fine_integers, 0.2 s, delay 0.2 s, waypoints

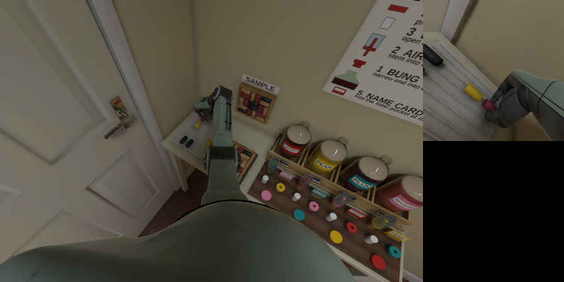R 744 324 30, 17 -3 -99, 22 98 0, 7, tips 19 36 149, 21 73 150, 8 52 87, -13 49 77. Base. Head 21 55. Camera 98 26 802, 53 21 -82, 36 -93 0
74352,32366,2987,3304,29535,-240,730,1949,3626,14895,2102,7292,15028,802,5239,8693,-1335,4882,7701,0,0,0,3715,9590

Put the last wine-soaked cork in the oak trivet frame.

73159,30769,6022,3305,29529,-233,0,2043,4511,14700,2203,6530,14822,805,5244,8073,-1333,4932,7186,13,0,1,3717,9590
